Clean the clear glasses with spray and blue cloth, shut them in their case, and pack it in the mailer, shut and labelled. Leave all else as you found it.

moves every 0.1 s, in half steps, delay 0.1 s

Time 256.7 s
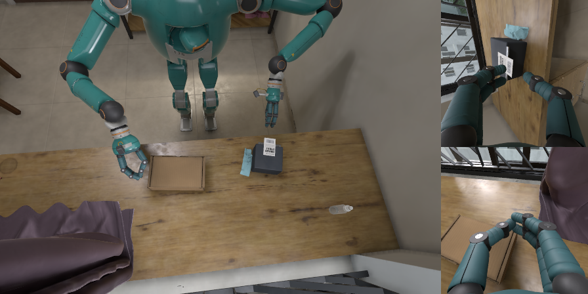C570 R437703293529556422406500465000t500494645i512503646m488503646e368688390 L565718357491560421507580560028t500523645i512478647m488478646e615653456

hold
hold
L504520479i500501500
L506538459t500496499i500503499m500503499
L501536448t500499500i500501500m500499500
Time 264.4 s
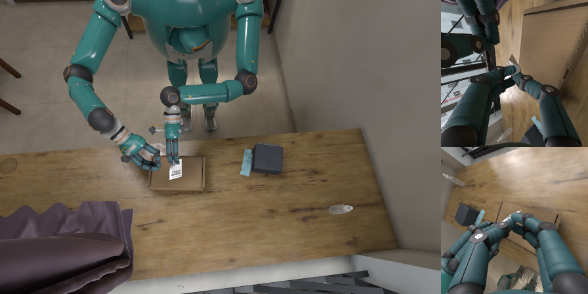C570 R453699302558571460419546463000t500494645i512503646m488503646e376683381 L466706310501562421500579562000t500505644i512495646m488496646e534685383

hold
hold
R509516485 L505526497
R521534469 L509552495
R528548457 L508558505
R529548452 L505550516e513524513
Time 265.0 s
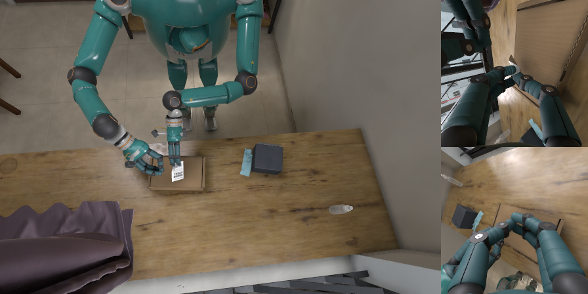C570 R457706296558571460419546463000t500494645i512503646m488503646e383685379 L467715310501562421500579562000t500505644i512495646m488496646e535690385

R528548455 L502540518e511518510
R526542458 L500530516
R520536467 L498514508
R518530475 L499504503
R511518487
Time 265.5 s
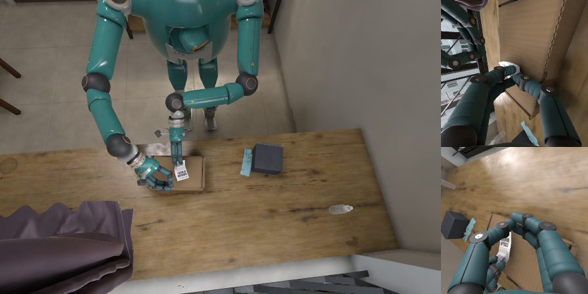C570 R464717286558571460419546463000t500494645i512503646m488503646e395686374 L468721313501562421500579562000t500505644i512495646m488496646e537693387

hold
hold
hold
R507498519 L500500500500512500500
R517498539e476510515 L500500500500522500500
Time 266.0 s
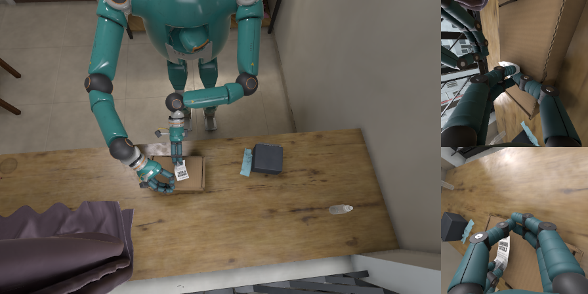C570 R465717287558571460419545463000t500494645i512503646m488503646e394687375 L467721313498562421502579562000t500505644i512495646m488496646e538693387

R521502550 L500502500500524500500
R520504549 L497500499500522500500
R514522534 L497500499501514502500
R508532516
R503534505 L500500500500502500500
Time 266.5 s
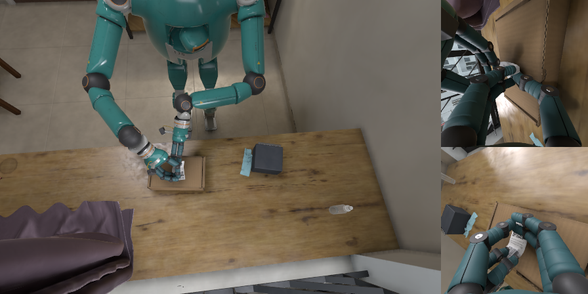C570 R469721297558571460419545463000t500494645i512503646m488503646e390692379 L467722313486562423511579561000t500505644i512495646m488496646e544692387

R501528502
R500520500
R499512498
hold
hold
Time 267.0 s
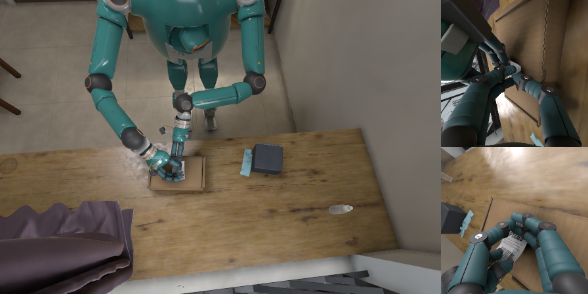C570 R469725297558570460419546463000t500494645i512503646m488500645e391693380 L467721313485562423512579561000t500506644i512495646m488495646e545692387

R500506500
hold
hold
Rt500501499m500502501
L502500499t500497499i500502499
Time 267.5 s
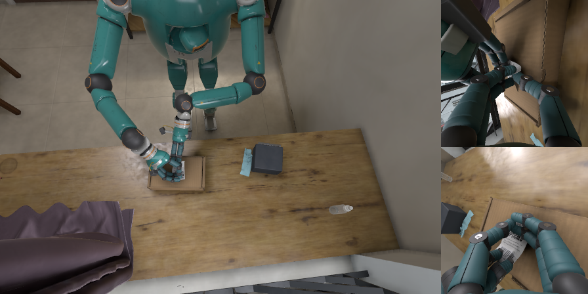C570 R469725297558570460419546463000t500493645i512502646m488500645e391693380 L467722313485562423512579561000t500506644i512495646m488495646e545692387

L503500498
hold
hold
hold
Rm500503501 Lt500498499i500501499m500502499
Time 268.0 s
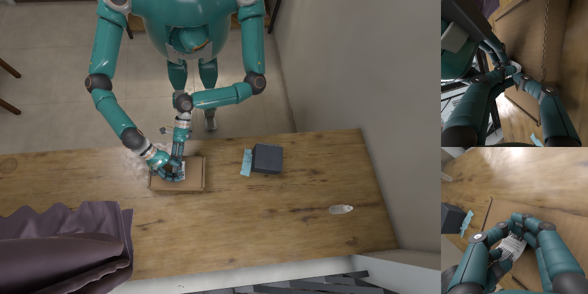C570 R469725297558570460419546463000t500493645i512502646m488500645e391693380 L467721313485562423512579561000t500506645i512495646m488495646e545692387

Lt500500499i500500501m500501500
Rt500501500 Lt500502500i500498500m500499500
Rt500501499 Lt500503500i500497500m500497500
Lt500504501i500495500m500496500
Lt500509500i500491500m500491500
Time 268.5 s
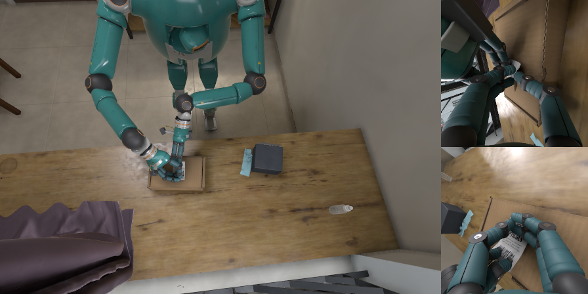C570 R469725297558571460419546463000t500493644i512502646m488501645e391694380 L467722313485562423512579561000t500509645i512493646m488492646e545692387

Lt500510500
Lt500510500
Rt500502499i500498499m500502500 Lt500507501i500497501m500495501
Rt500503498i500497498m500501500 L499498498i500498501m500495501
Rt500501500i500499500m500502501 Lm500495501
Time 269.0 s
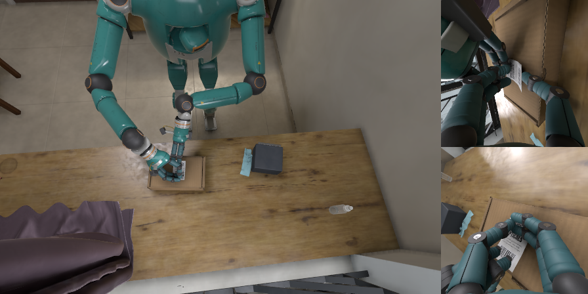C570 R469725297558571460419546463000t500493644i512502645m488501644e391694380 L467722313485562423512579561018t500521645i512485646m488487646e545692387

Rm500502501 Lm500494501
Rt500500501 L499498503t500499500
Rm500502501 L500494512t500498500m500494502
L499492522t500497500m500494502
Rt500503498i500497498m500500501 L498490532
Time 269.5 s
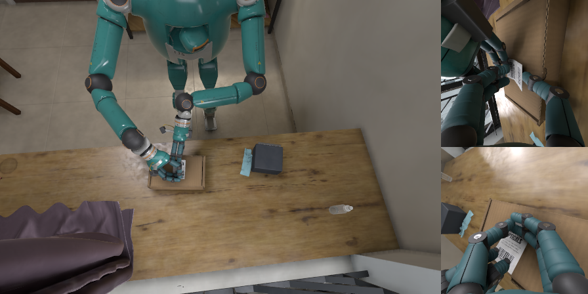C570 R469725297558571460419546463000t500493645i512502646m488501644e391693380 L467720315485562423511579560019t500520646i512484647m488482647e546693388

Rt500501499i500500499m500503501 L499488540t500497499m500499500
L501488544m500503499e511502503
L502490534
Lt500499500
Ri500499500 L499500503t500499500
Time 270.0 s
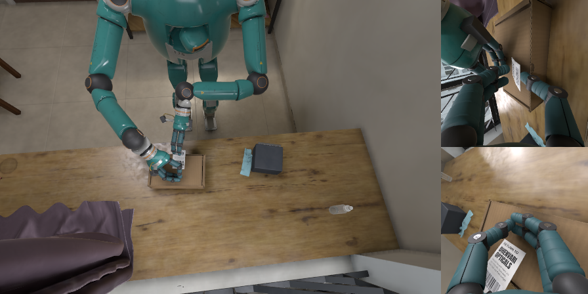C570 R469725297558571460419546463000t500493644i512502645m488501644e391694380 L467718324485562423512579561016t500517645i512484647m488483647e548693389

hold
L500500500
hold
R497494499502500499500
R496476498503500498500
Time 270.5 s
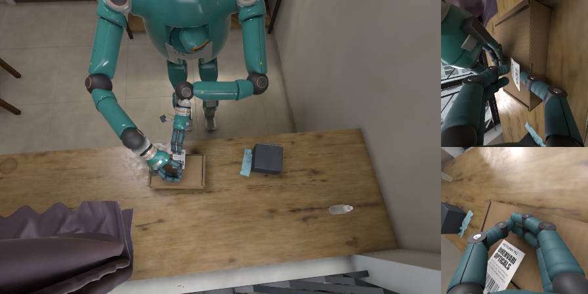C570 R469725297559571460419546463000t500493644i512502646m488502645e391693380 L467718324485562423512579561015t500516645i512484647m488484647e548694389

R495464491509500492500m500501501 L500498493
R493470488517500485500 L498496482
R491482485522500482500 L498498473t500500501
R490486483522500482500t500501500 L496500470t500501501
R493490488517500485500m500499500 L497506469
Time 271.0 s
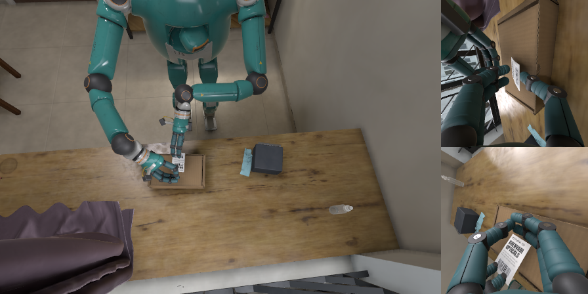C570 R467718294567568471426561472000t500493644i512502646m488503646e393689376 L467717319486562423512579561016t500517646i512484647m488484647e546692387

R497496495507500493500 L497512472
L498518478
Rm500499500 L500520488
L501518495
Lt500500499
